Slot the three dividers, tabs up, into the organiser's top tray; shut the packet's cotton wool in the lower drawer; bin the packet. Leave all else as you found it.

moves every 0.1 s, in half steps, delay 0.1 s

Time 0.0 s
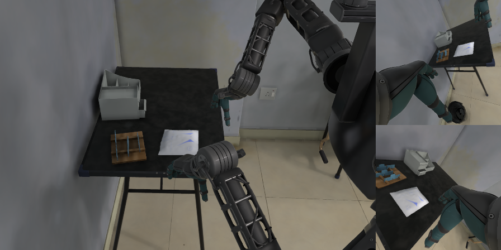C538 R531687507497600501462498593096t515488623i521606624m504606625r487607622e581591549 L503682415500600505564503423096t515512623i521394624m504394625r487393622e559675325

hold
B500498498
B500492494
B500484489
B500475483
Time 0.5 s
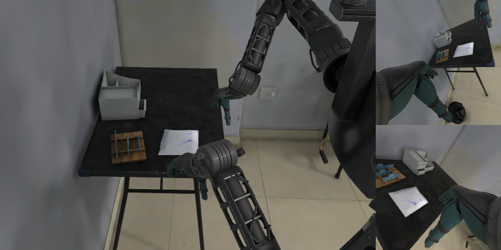C538 R532687509497600501463498593096t515488623i521606624m504606625r487607622e582591550 L503682418501600504563503422096t515512623i521394624m504394625r487393622e559675326

B500467477
B501459472
B503452467
B504446463
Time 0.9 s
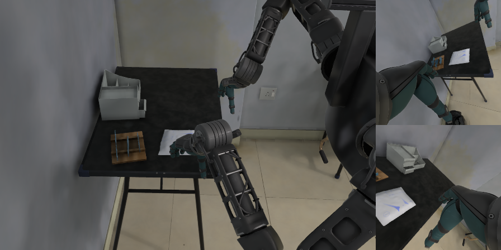C538 R538687526497600501469498595096t515488623i521606624m504606625r487607622e591591565 L504682437501600505558503419096t515512623i521394624m504394625r487393622e554675343

B505441459
B508436456
B511432453
B513430451
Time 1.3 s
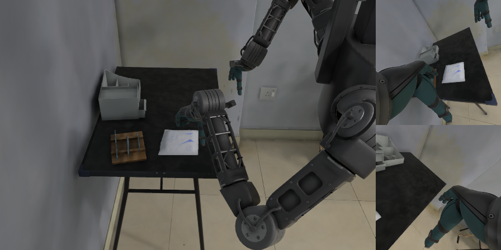C538 R552687564497600501481498598096t515488623i521606624m504606625r487607622e607591591 L507682480502600504547503412096t515512623i521394624m504394625r487393622e544675375

B515429450
B518429450
B521430451
B523432452
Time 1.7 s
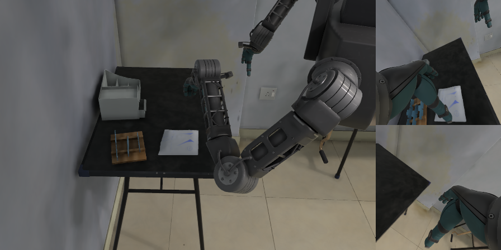C538 R569687604497600502496498600096t515488623i521606624m504606625r487607622e628591622 L512682527502600504534503406096t515512623i521394624m504394625r487393622e535675417

B525436454
B526441456
B525446459
B523451463
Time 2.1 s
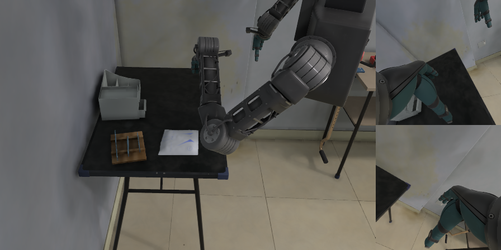C538 R585687638498600502509498600096t515488623i521606624m504606625r487607622e647591648 L518682569503600504521503402096t515512623i521394624m504394625r487393622e527675458

B522458467
B521465472
B517472477
B513479483
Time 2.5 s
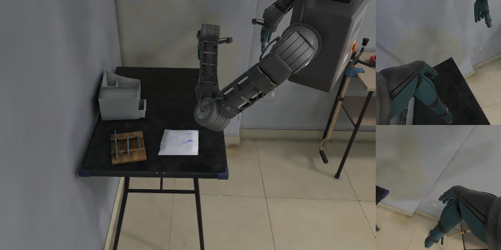C538 R597687660498600502518498598096t515488623i521606624m504606625r487607622e661591666 L524682598503600504512503401096t515512623i521394624m504394625r487393622e522675488

B509487488
B504494494
hold
hold
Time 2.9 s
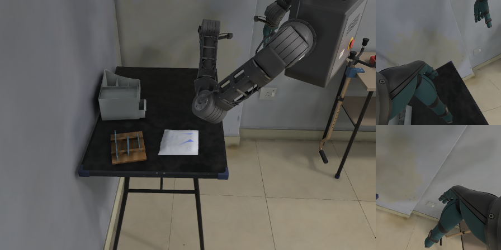C538 R601687666498600502521498598096t515488623i521606624m504606625r487607622e666591671 L526682606503600504509503400096t515512623i521394624m504394625r487393622e521675500

hold
hold
hold
hold
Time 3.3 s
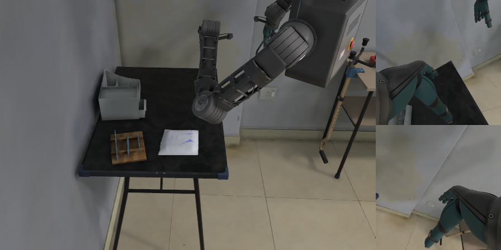C538 R600687666498600502521498598096t515488623i521606624m504606625r487607622e666591671 L526682606503600504509503400096t515512623i521394624m504394625r487393622e521675499

hold
L479496481500490500500t500498501i500502501m500502500r500502500
L456490460498478502500t500489501i500512501m500512500r500512500
L437486440498470502500t500489501m500512500r500512500
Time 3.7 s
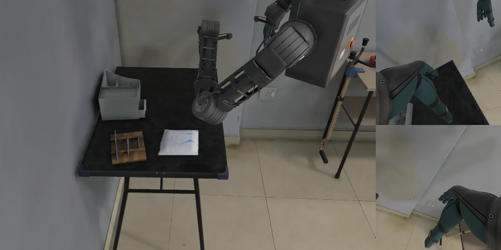C538 R601687666498600502521498598096t515488623i521606624m504606625r487607622e666591671 L524682604503600504514503401096t515510624i521396625m504395625r487395622e521675498

L428484436498466502500t500487500i500512500m500512500r500512500
L424484432498462502500t500488500i500511500m500512500r500512500
L423484430498462502500t500488500i500512500m500512500r500512500
L423484430498462502500t500486500i500511500m500512500r500512500
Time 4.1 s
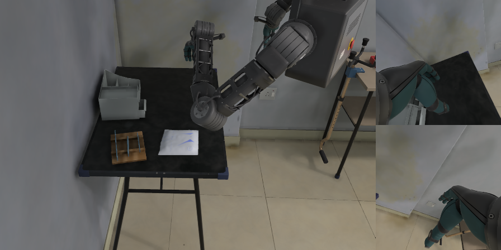C538 R601687666498600502521498598096t515488623i521606624m504606625r487607622e666591671 L508678590500600503538503408066t515494624i521413626m504412625r488412622e519673487

L423484430498462502500t500488500i500511500m500512500r500512500
L423482430499462504500t500490500i500512500m500512500r500512500
L423484430497462505500t500491500i500512500m500512500r500512500
L423484430496464503500t500491500m500511500r500511500
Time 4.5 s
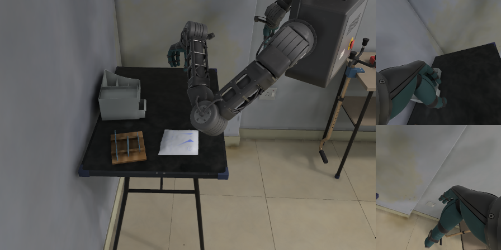C538 R601687666498600502521498598096t515488623i521606624m504606625r487607622e666591671 L492675575498600502562503421037t515480624i521428626m504428625r488427622e518670476

L424484432498464502500t500491500i500506500m500505500r500505500
L421484431498462502500t500497500i500504500m500504500r500503500
L423484430498462502500t500499500i500501500m500501500
L423484430496462503500t500495498i500504499m500503499
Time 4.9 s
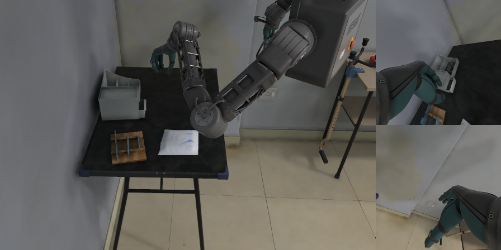C538 R601687666498600502521498598096t515488623i521606624m504606625r487607622e666591671 L476672561496600500581503441020t515472625i521436626m504436626r488435622e518666468

L424484432496462503500t500499500i500501500m500501500
L424482432499462504500t500495499i500504499m500502499
L424482432499462504500t501491498i500505498m500503499
L423484430498462502500t500501500i500499500m500499500
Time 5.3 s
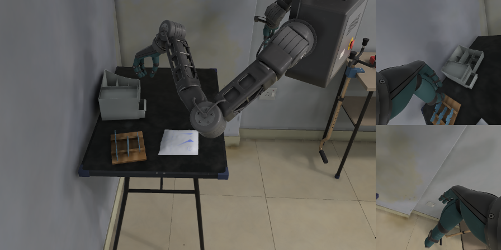C538 R601687666498600502521498598096t515488623i521606624m504606625r487607622e666591671 L460668546495600498594504465014t515468624i521439625m504438625r488436622e517663464

L421484431498462502500
L423484430496464503500
L424482432497464505500
L424482432499462504500
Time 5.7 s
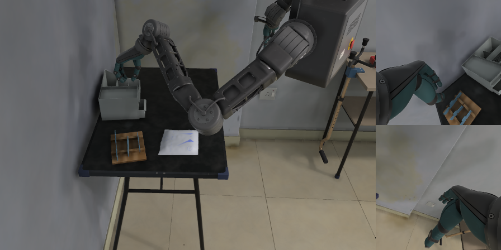C538 R601687666498600502521498598096t515488623i521606624m504606625r487607622e666591671 L444665531495600495599505491017t515469624i521437625m504437625r488436622e515659463

L426484434498464502500
L439488444498470502500
L454492458498476502500
L475496477
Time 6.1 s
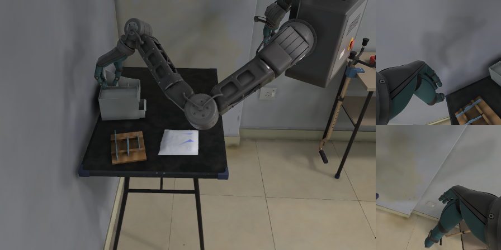C538 R601687666498600502521498598096t515488623i521606624m504606625r487607622e666591671 L429662519495600493599506515018t515470624i521437625m504437625r488436622e512655464

hold
hold
hold
hold
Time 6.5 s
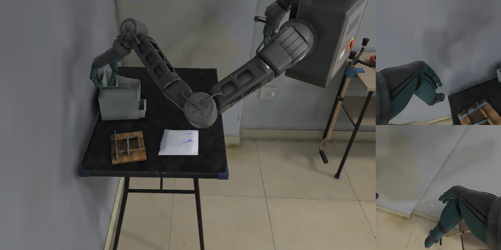C538 R601687666498600502521498598096t515488623i521606624m504606625r487607622e666591671 L427661517495600492598507518018t515470624i521437625m504437625r488436622e511655465

R498500502
R499500506500500502500
R498500512499500504500
R496498517497500505500
R495498521497498507500
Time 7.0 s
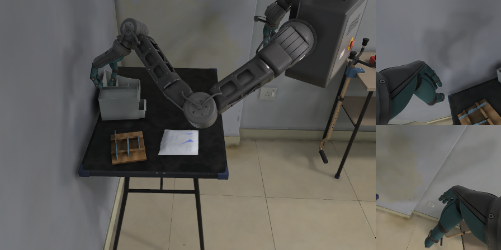C538 R600687667497600502521499598096t515488623i521606624m504606625r487607622e668591671 L427661517495600492598507518018t515470624i521437625m504437625r488436622e511655465

R493500523497498508500
R494502525497498508500
R490502528497496510500
R486502528496494513500
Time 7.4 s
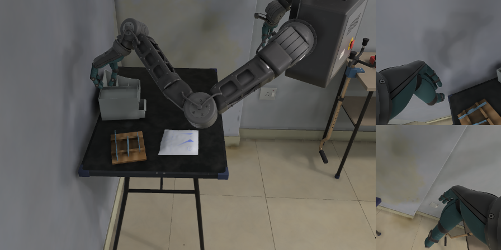C538 R599687672492600499520502598096t515488623i521606624m504606625r487607622e674595670 L427661517495600492598507518018t515470624i521437625m504437625r488436622e511655465

R482504529496492515500e541540490
R478506527496490515500e545550491
R471508524496486517500e539554490
R464508519497484519500e533554491
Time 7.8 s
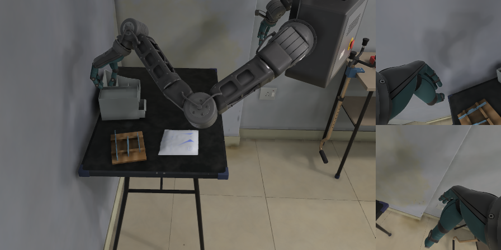C538 R596688677483599496515506599096t515488623i521606624m504606625r487607622e683602668 L427661517495600492598507518018t515470624i521437625m504437625r488436622e511655465

R456510514497482519500e523564493
R445508508499478518500e515570492
R436510501499474520500e503574495 Le500504500
R426506494503470522500e496568499
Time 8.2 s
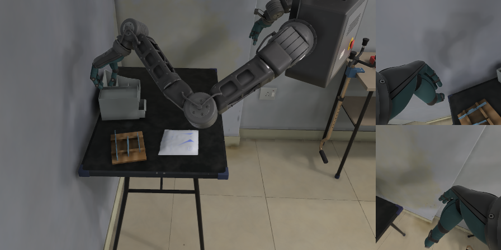C538 R586689681470595490500510599096t515488623i521606624m504606625r487607622e688616667 L427662517495600492598507518018t515470624i521437625m504437625r488436622e511655465

R413502488505466521500e480572501 Le499494496
R406498477507464521500e472570504 L500500500
R396492468509462521500e458568506
R391486459513460522500e449562507
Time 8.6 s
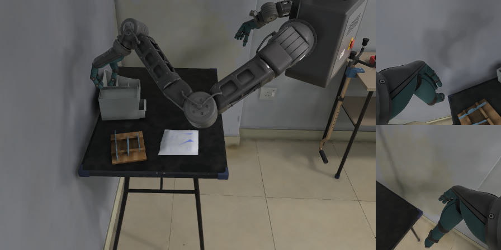C538 R568690679460590485475505597096t515488623i521606624m504606625r487607622e684631667 L427661517495600492598507518018t515470624i521437625m504437625r488436622e511654465

R388478451515458522500e441554509
R387472442519456521500e433546510
R387464433523454521500e425536511
R391458429525456521500e423526511
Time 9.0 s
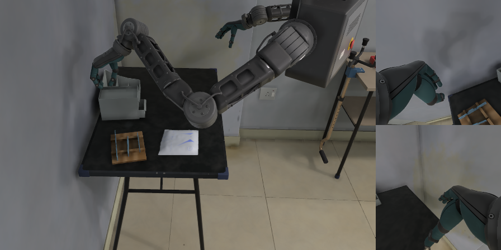C538 R548686670453586481451492587096t515488623i521606624m504606625r487607622e672643668 L427661517495600492598507518018t515470624i521437625m504437625r488436622e511654465

R396456424527456518500e421518509
R404454421529458518500e420510507
R414454420531460518500e422502507
R422456420531462518500e426496505
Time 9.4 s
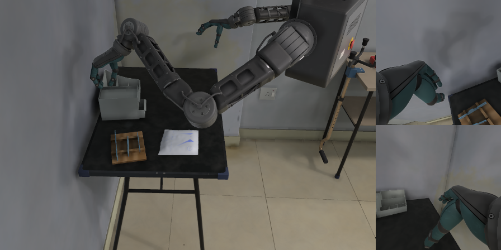C538 R525678655448583481429469563096t515488623i521606624m504606625r487607622e655647670 L427661517495600492598507518018t515470624i521437625m504437625r488436622e511654465

R432456423531464516500e430490504
R441458426531466516500e434484502
R450464430528470514500e439482501
R459468437526474512500e447482500
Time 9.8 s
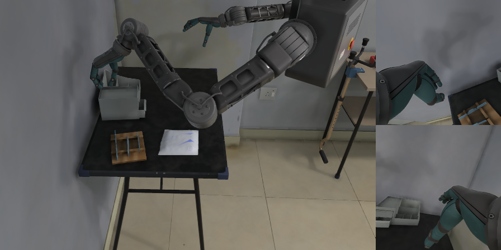C538 R508667637442580485420447529096t515488623i521606624m504606625r487607622e639645671 L427661517495600492598507518018t515470624i521437625m504437625r488436622e511654465

R466474446524478511500e455482498
R473478453520480509500e461482498
R478482463517484508500
R484488474513490504500
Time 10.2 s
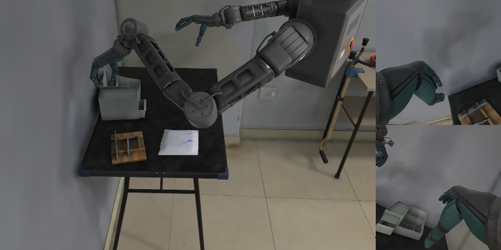C538 R500661625438577489422438505096t515488623i521606624m504606625r487607622e629641671 L427661517495600492598507518018t515470624i521437625m504437625r488436622e511654465

R491492483508492503500
R497494490
hold
R500500500
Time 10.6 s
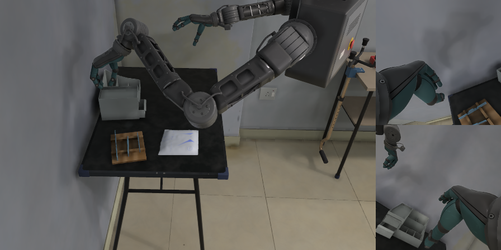C538 R497659621436577490423436496096t515488623i521606624m504606625r487607622e626640671 L427661517495600492598507518018t515470624i521437625m504437625r488436622e511654465

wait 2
R500502500 L500502500
R500510500e500506502 L500510500e500510500
R500522500e500520502 L500522500e498522500
R500536500e500534502 L500534500e498536500
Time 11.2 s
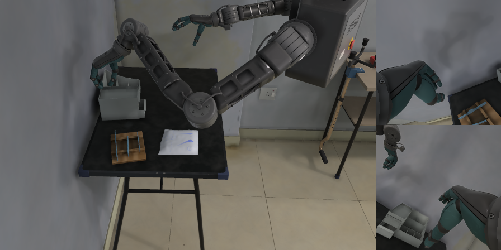C538 R497660621436577490423436497096t515488623i521606624m504606625r487607622e626640671 L427662517495600492598507518018t515470624i521437625m504437625r488436622e511655465

R502544500e500544500 L500544500e500544502
R500554500e502550498 L500554500e502548500
R500556500e502552498 L500556500e504548497
R500550500e500548498 L500550500e502546500
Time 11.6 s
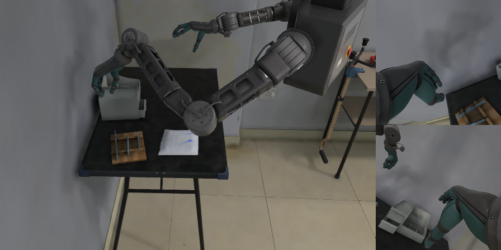C538 R497669621436577490423436497096t515488623i521606624m504606625r487607622e626649671 L427671517495600492598507518018t515470624i521437625m504437625r488436622e511663465

R500542500e500544500 L500542500e500542500
R500542502e500542500 L500542500e500542500
R500540500e500542500 L500540500e498542500
R500540500e500542500 L500540500e498542502
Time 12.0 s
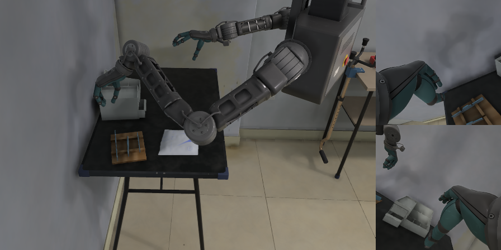C538 R497678621436577490423436497096t515488623i521606624m504606625r487607622e626659670 L427680517495600492598507518018t515470624i521437625m504437625r488436622e511673464

R500542500e500542500 L500540500e500542500
R500542500e500542500 L500542500e500542500
R500542500e500542500 L500542500e500542500
R500540500e500540500 L500540500e498540500
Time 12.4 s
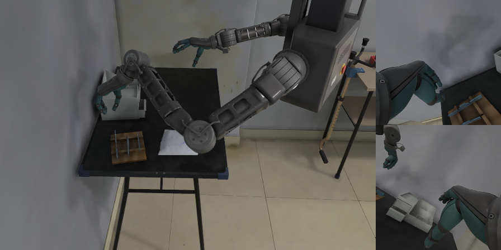C538 R497688621436577490423436497096t515488623i521606624m504606625r487607622e626667670 L427690517495600492598507518018t515470624i521437625m504437625r488436622e511682464

R500540500e500540500 L500540500e498540500
R500540500e500542500 L500542500e500542500
R500542500e500542500 L500542500e500542502
R500538500e500538500 L500538500e498540502
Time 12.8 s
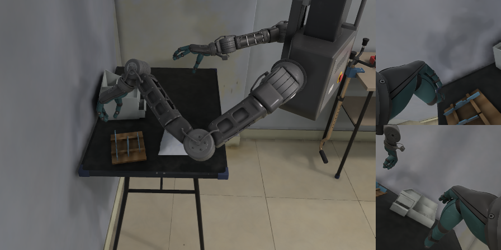C538 R497696621436577490423436497096t515488623i521606624m504606625r487607622e626676670 L427699517495600492598507518018t515470624i521437625m504437625r488436622e511690464

R500530500e498532502 L500530500e496536503
R500518500e498522502 L500518500e496526503
Le498510500
hold
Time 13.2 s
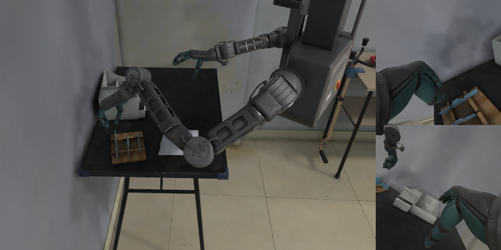C538 R497703621436577490423436497096t515488623i521606624m504606625r487607622e626683671 L427705517495600492598507518018t515470624i521437625m504437625r488436622e511698465

hold
hold
hold
L500520500500498500500
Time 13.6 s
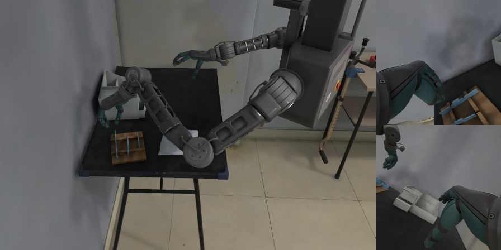C538 R497703621436577490423436497096t515488623i521606624m504606625r487607622e626683671 L427705517495600492598507518018t515470624i521437625m504437625r488436622e511698465

L500542500
L502560500
L502564500
L500556500
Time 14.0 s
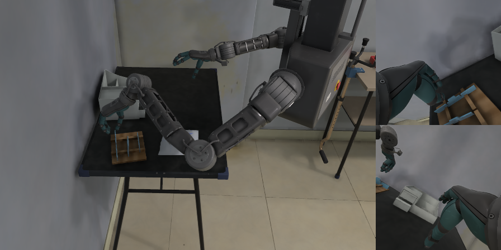C538 R497703621436577490423436497096t515488623i521606624m504606625r487607622e626683671 L427714517495600492598507519018t515470624i521437625m504437625r488436622e513700464

L500542500
L500524500
hold
hold
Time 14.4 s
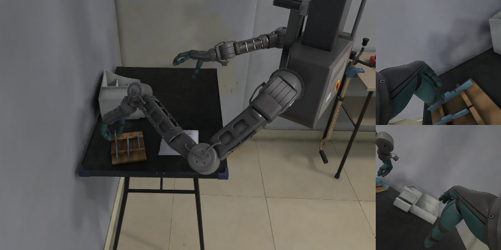C538 R497703621436577490423436497096t515488623i521606624m504606625r487607622e626683671 L427721517495600492598507519018t515470624i521437625m504437625r488436622e515703463

hold
L502512500498498500500
L502524502
L505530503
L505526505
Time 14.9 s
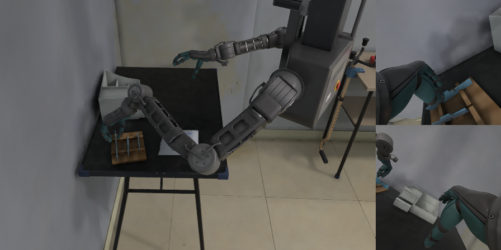C538 R497703621436577490423436497096t515488623i521606624m504606625r487607622e626683671 L428724517495599491598507520018t515470624i521437625m504437625r488436622e516704463

L503518504
hold
hold
hold
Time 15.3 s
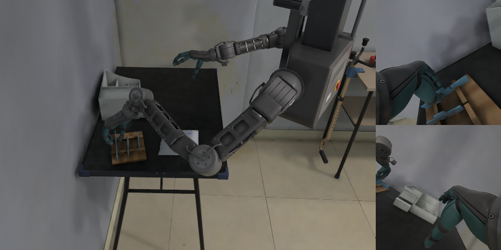C538 R497703621436577490423436497096t515488623i521606624m504606625r487607622e626683671 L428728518495599491598507520018t515470624i521437625m504437625r488436622e517705463

Lt500496500i500504500m500504500r500505500
hold
Li500505500m500505500r500506500
Lt500497500i500505500m500505500r500506500
Li500505500m500505500r500506500
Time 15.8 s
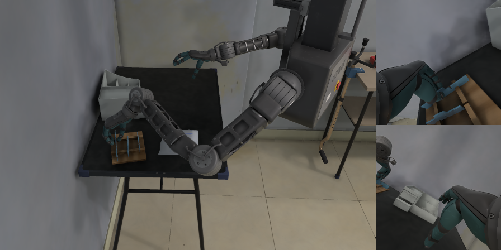C538 R497703621436577490423436497096t515488623i521606624m504606625r487607622e626683671 L428727518495599491598507520010t515466624i521441625m504441625r488441622e517705463

Lt500497501i500505500m500505500r500506500
Lt500497501i500505500m500505500
Lt500496500i500504500m500504500
Lt500494500
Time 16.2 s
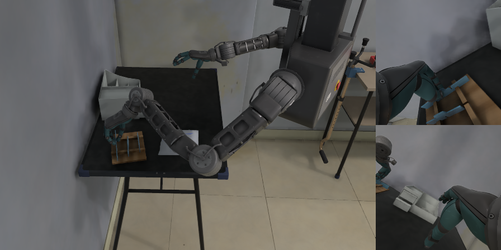C538 R497703621436577490423436497096t515488623i521606624m504606625r487607622e626683671 L428727518495599491598507520001t515464625i521447626m504447625r487448622e517705463

Lt500491497i500504498m500502499r500505500
Lt501484494i499509496m500504498
Lt502478490i499513494m501506496
hold
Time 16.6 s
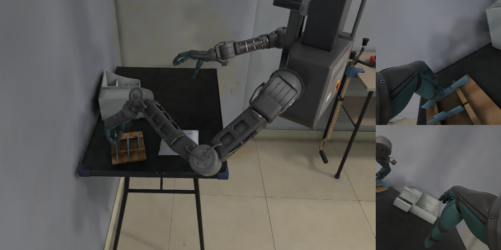C538 R497703621436577490423436497096t515488623i521606624m504606625r487607622e626683671 L428727518495599491598507520000t515461625i521448626m504448626r487452622e517705463

Li498514494m501508496
Lt502480492
hold
hold
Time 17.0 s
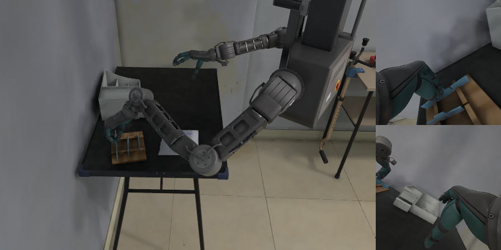C538 R497703621436577490423436497096t515488623i521606624m504606625r487607622e626683671 L428727518495599491598507520000t515460624i521448625m505448625r487453622e517705463

L500470500
L501438504
L498412514
L497402525
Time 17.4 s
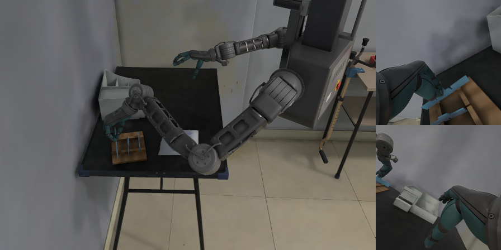C538 R498703621436577490423436497096t515488623i521606624m504606625r487607622e626683671 L428721518494599491598507520000t515460624i520449625m505448625r487453622e515704464

L499396533e459464538
L497402537500504500500e461462540
L498426539500516500500
L498458545502528500500
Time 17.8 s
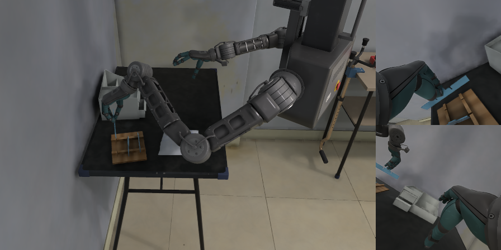C538 R497703621436577490423436497096t515488623i521606624m504606625r487607622e626683671 L428701524494599491598507519000t515460624i520449625m505448625r487453622e508697471

L499484547502536500500
L498496543500538500500
L498500541500536500500
L496500541500536500500
